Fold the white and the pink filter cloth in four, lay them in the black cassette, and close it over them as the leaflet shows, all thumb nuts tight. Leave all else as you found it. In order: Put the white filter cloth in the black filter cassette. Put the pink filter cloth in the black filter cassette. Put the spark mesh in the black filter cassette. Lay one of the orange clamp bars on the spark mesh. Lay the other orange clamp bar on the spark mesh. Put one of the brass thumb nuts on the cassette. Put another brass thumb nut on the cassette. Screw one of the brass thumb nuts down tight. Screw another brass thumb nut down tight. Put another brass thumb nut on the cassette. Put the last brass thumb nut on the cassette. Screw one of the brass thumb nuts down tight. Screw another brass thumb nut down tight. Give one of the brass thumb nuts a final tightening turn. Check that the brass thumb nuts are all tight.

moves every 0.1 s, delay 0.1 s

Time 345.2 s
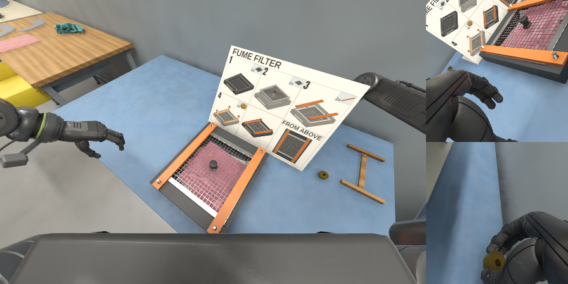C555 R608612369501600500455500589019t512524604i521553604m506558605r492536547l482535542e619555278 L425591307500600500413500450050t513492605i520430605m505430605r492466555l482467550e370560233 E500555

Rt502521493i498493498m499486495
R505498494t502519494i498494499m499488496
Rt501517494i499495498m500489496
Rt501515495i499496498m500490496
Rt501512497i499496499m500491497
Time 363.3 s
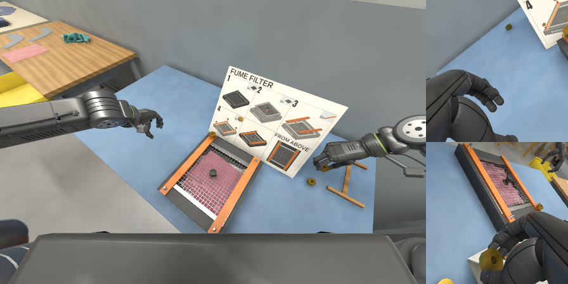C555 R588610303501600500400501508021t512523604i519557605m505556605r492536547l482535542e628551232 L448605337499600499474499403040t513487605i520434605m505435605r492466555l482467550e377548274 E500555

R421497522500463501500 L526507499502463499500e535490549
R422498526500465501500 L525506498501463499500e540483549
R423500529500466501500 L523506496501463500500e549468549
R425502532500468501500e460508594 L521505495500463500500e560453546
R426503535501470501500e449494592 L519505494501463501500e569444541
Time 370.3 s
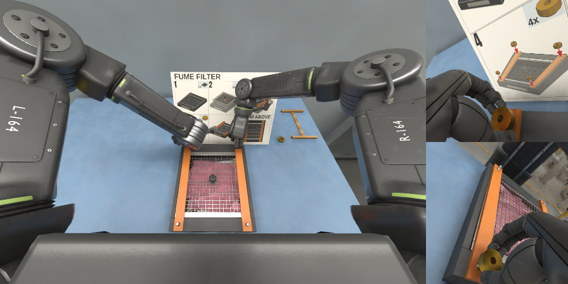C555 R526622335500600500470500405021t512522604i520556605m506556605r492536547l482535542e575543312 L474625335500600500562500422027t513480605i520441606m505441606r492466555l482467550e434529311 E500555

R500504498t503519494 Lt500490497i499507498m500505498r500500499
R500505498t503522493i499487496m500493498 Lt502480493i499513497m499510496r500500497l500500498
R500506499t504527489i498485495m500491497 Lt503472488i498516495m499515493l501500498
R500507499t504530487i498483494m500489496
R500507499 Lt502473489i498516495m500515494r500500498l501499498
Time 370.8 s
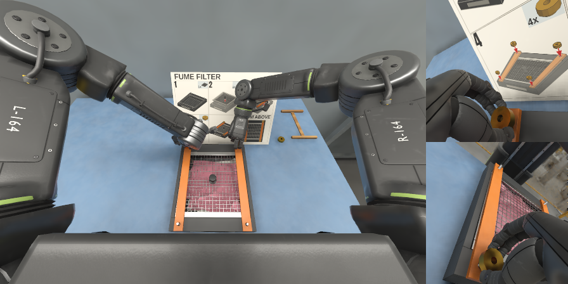C555 R526623335500600500470500405021t513522604i520556604m505555604r492536547l482535542e575544312 L474625335500600500562500422021t513477604i520443605m505443605r492466553l482467548e434529311 E500555

R500508498 L500500499t502472488i498517495m500516494r500500498
Rt504529488m500490497 Lt502470487i497518494m500517493r500500498l500500498
Lr500500498l500500498
Rt504527489m499490497 L500500499t502472488i497516495m499515494r500500498
Rt504525491i497484495m499491497 Lt502476491i498514496m499512495r500500498l500500498
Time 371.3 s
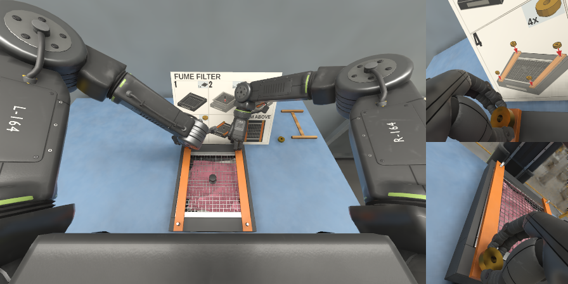C555 R526625335500600500470500405020t512523604i520556605m506556604r492536547l482535542e574545312 L474625335500600500562500422021t513477604i520444605m506443605r492466550l482466545e434529311 E500555

Rt504523492i497485495m499492497 Lt501479493i498512497m499511496r500499498
Rt504521492i497486495m500493497 Lt501481494i498511497m499510497l500499498
Rt504520494i498487496m500493498 Lt501483495i498510497m499509497
R500500500500504500500t503519494m500494498 L500500499500504500500t501486496i499509498m500508497r500499499
R500500500500523500500t503522492i499485495m500492497e519506494 L500501499500522500500m500508497e491494496
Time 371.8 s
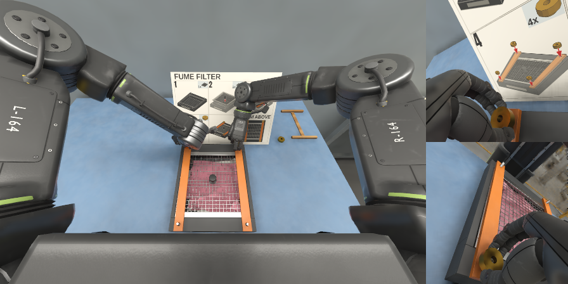C555 R526625335500600500469500405021t513523604i519557605m505556604r492536547l482535542e575545312 L474625335500600500562500421022t513477604i520443605m505443605r492465548l482465543e434529311 E500555

R500500500500545500500e542516485 L500501499500542500500t501483494i499510497m500509496e467502493
R501500500500563500500t503523492e560522475 L500501498500559500500t501482494m500510496e439515487
R502500501500572500500t503524491i498484494 L500501498500567500500t501480494i498510497r499499500e418530479
R502500501500576501500 L500500498500571500500t502475491i498513496m500512495e415538471
R502499501501576501500m499491497e546492468 L499500498501570499500t503473489i497514495m499514494e421539465
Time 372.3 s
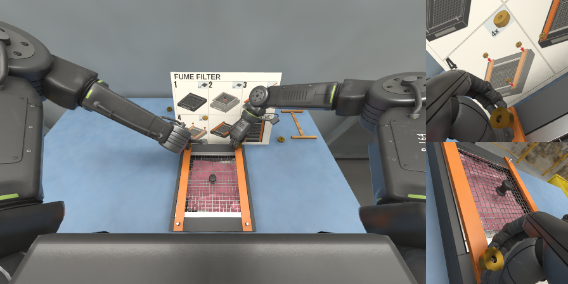C555 R526626335502600500412502452020t512523604i520557605m506556604r492536547l482535542e593549304 L474625335500600498495498400021t513477604i521444605m505443605r491464547l482465543e413534306 E500555

R502499501501569502500t504526490i497483494 L499500499502563499500t503474490e440530468
R502499500501560502500i497482494m499490497 L499500499502555499500t503476491e460518475
R501499500501552502500t504527489 L499500499501549499500m500514495e479506484
R502499500500543502500e478449503 L500500500500540499500
R502499498500533502500t502526490m500492497e487469501 L500500500500532498500e505485500
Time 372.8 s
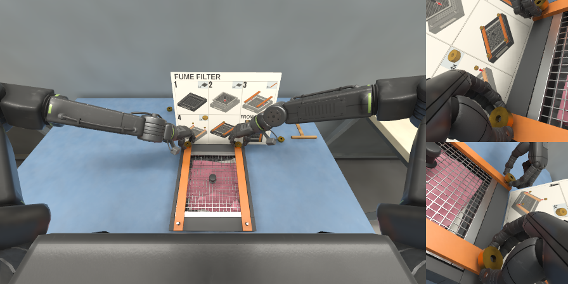C555 R526626336502600500404502526020t514523604i520557605m505554604r492536547l482535542e599540299 L473625335498600499432498427020t513476604i519444605m504443605r491464547l482465543e398541298 E500555

R501499498499525502500t500524491i497483494m501494498e505499496 L500500500500525498500
R501499498500521501500t500522492i498484495m501495498e517521493 L501500499500521499500
R501499499501520501500t500521492i498485495m500496498 L500500499500519500500e522474508
R501500499501521501500t502519493i498486495m500495498 L500500500501518500500t501477491i499513496m501513495
R501499500501521500500t502518494i498486496 L500500500501517500500e503502503
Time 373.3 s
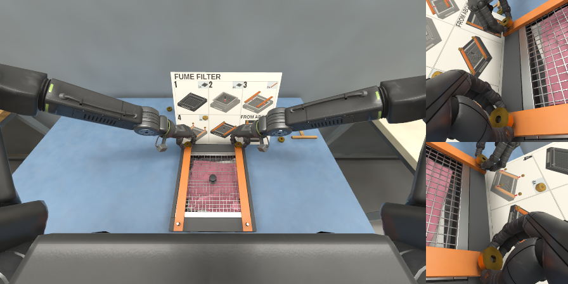C555 R527625335500600499419501559020t512523604i520557605m505555604r492536547l482535542e602540296 L473625334500600499410499456020t513476604i519444605m504443605r491464547l482465543e403531299 E500555

R501499500501523500500t503519493i498485495m500494498 L501500500501520500500e488524499
R501500499500536500500t503523492i498484495m500492498 L501501500500533500500m500512496
R501500499500552500500i497483494m500492497 L500500499500548500500t501477492i498512497e480563498
R501500499501565500500e484530517 L499500499499561499500t501477492i498510497m500510497
R501500499501573500500t504522492e465518529 L499500499499568498500t500478493m500509497
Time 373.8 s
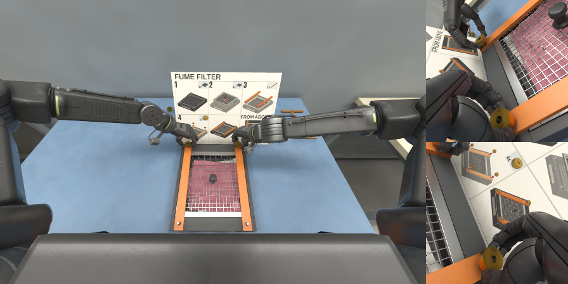C555 R527626335501600498452502588020t512524604i520557605m506555605r492536547l482535542e605549295 L474625335497600501400498493021t513478604i520445605m505444605r491464547l482465543e399542299 E500555

R500500498501576500500e443491540 L500500499498571498500t500480494i498510497
R500500498501577500500e419457544 L500500499498572498500t500481494e543518529
R500500498501577498500t503524491e402438539 L501500499499572499500t500482494i499509497m500509497e553506530
R501499498501575497500t504525491e401440527 L501500499499570499500m500508497e559491530
R502498498502557496500t506526489m500492497e425458514 L501500499499553500500t499482494
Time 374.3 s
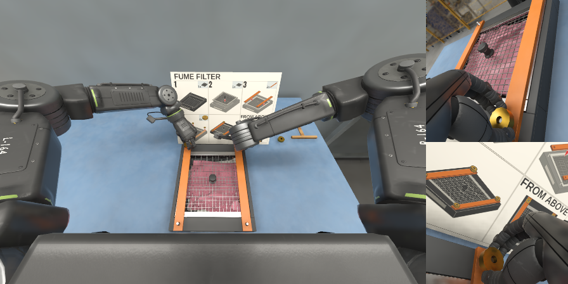C555 R527626334498600498558503582020t511523604i519557604m506555604r492536547l482535542e576539311 L473625335500600501444499583021t513478604i520445605m505444605r491464547l482465543e414553309 E500555

R502498499502535497500t506527489i499483494 Lt499480494e532491513
R502499499 L501500499499514501500t500477492i498509497m500509496
Rt506526490 Li498510497m500510496
Rt506525491i497485495m499493498
Rt506523491m499494498 Lt501475491
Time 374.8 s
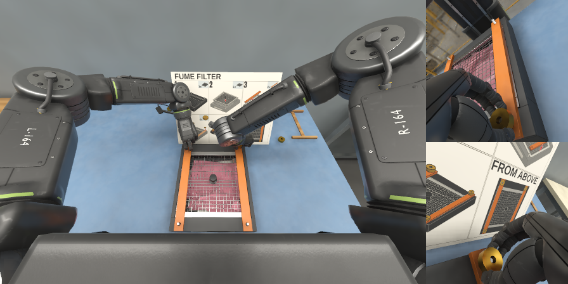C555 R527625334500600501579500561020t511523604i521556604m506555604r492536547l482535542e565533312 L474625335501600500468501595021t513478604i520445605m505444605r491464547l482465543e421550312 E500555

Rt505518495i498489497m500496499 Lt500480494i499508498m500508498
R502500499499499500500t502507499i500495499m500498500e497496499 Lt500492498i500503499m500503499
Rt499500500i501500500m501500500e495494499 L501500499501499501500t500501500i500499500m500500499
R501499500499498500500t499499500i501501500m500501500 L501500499500498501500t500501500m500499500
R501499500500496500500i500502500m500503500 L501500499500495501500t500501500i499498500m500498500
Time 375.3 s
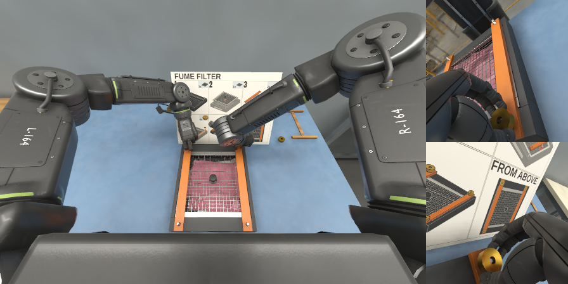C555 R527625334500600500579500561023t511520605i521557605m506555605r492536547l482535542e564532312 L474625335500600500468500595024t513480604i520444605m505443605r491464547l482465543e421550312 E500555

R500499500500478500500t500499500i500502500m500503500 L500499499500478500500t500502500i500498500m500498500e485499494
R500499501500456500500t500495499i500505500m500506500r500500501l500500501 L500499499501456500500t500505500i500495500m500495500r500500501l500500501
R500498500500438500500t501492499i500507500m500507500r500500503l501498502e540493488 L500498499501438500500t499507500i500491500m500493500r500502503l500500502
R499498498500428500500t502493499m500506500r500499503l500499503e565509483 L500498499500429500500t499505500i500492500r501503504l500501503e446503471
R499498497500424500500t501497500m500504500r500498505l500499505e582525476 L500498499500425499500i500496500r500501504l501502505
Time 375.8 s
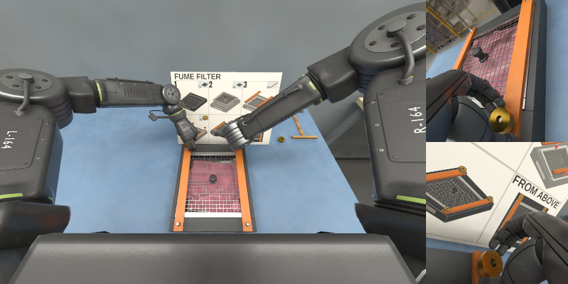C555 R527625335500600499544501590036t511514604i521563605m506562605r492536549l482534544e569529310 L474625335499600501429499571037t513486604i520437605m505437605r491465549l482465544e414549308 E500555

R499498498500425501500r500499503l500499504e586535469 L500498499500425499500r500500503l500501503e457491469
R501498499502437501500t500501501r500500503e571531469 L501497499500436498500r500500503l500500502
R502497500502451501500r500500502l501499502e550523474 L502496499500451497500l500500501e484482485
R502498500502463501500r500499502e532515481 L501497499500463497500r500500502l501501502
R501499500501469501500r500500502e521509486 L501498499500469498500r500500502
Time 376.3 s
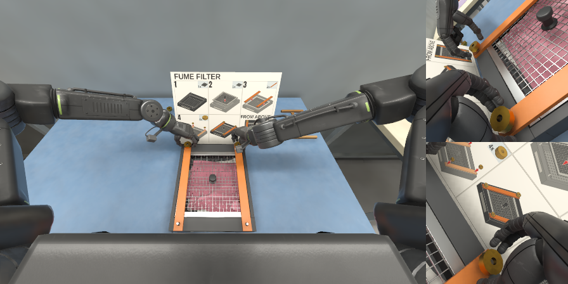C555 R526625335501600499456501590040t512512605i520565605m506565605r492534554l482532549e598539299 L473625335499600500401499487040t512487604i520434605m505435605r492466554l482467549e398543298 E500555

R500499499501471501500l500500501e514504489 L500499499501472499500e519460505
R500499499500473501500r500500501e509500493 L500498498500474500500e522460505
R500499499500474501500e504496496 L501498496500476500500
R500499499500476501500 L501498496499477499500
R499499499500477501500 L501499497500477499500
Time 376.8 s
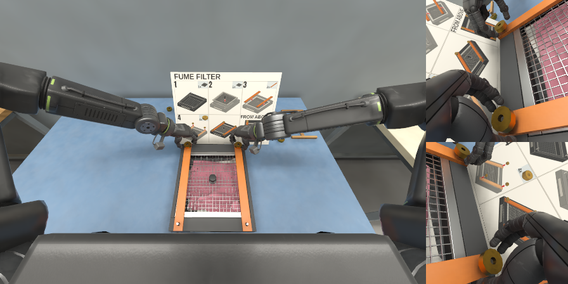C555 R526625335501600499429501570040t512513605i520565605m506565605r492534556l482532550e601540296 L473625335499600500410499456040t512487604i520434605m505435605r492466556l482468550e403532299 E500555

R499499499500478501500e480470507 L499499500501476499500
R499499499500478500500e477472509 L499499501501476500500e480537491
R501499501501479500500e485484506 L499499501501477500500
R500499501501474500500 L500499501501473500500
R500500501501465500500 L500499500501465500500
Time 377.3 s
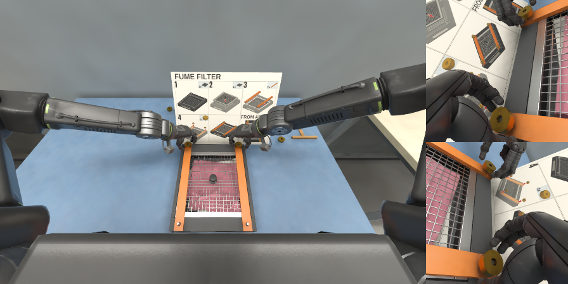C555 R527625335501600499411501545040t512513605i520565605m506565605r492534556l482532550e597532298 L474625335500600499428499431040t512487604i520434605m505435605r492466556l482468550e395544296 E500555

R500499498500457500500e526566493 L500499500501457500500
R501498497499447502500 L500499500501447500500
R501498497499437502500e493548510 L501499499501438500500e532512527
R500498498499430502500 L501499499501431500500e554493538
R499498498499425502500e457518529 L502499499501427500500e577458544
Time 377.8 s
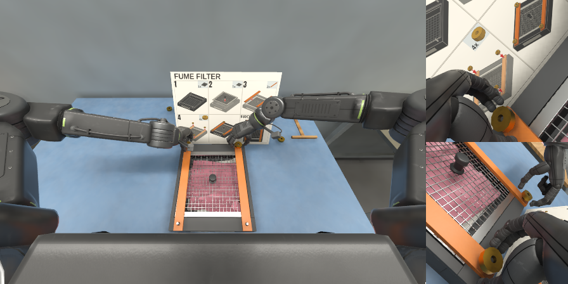C555 R527625335502600500404502473040t512513605i520565605m506565605r492534556l482532550e600553300 L473625335501600498495498400040t512487604i520434605m505435605r492466556l482468550e401553302 E500555

R499499498499424502500e448507533 L500499499501425501500e596438540
R499499498499423501500e437489534 L498497500502423503500e601436529
R499498498499435501500e440479529 L497496500502434504500e583452516
R499497499500457500500 L497495500502456503500e554473507
Le528487502
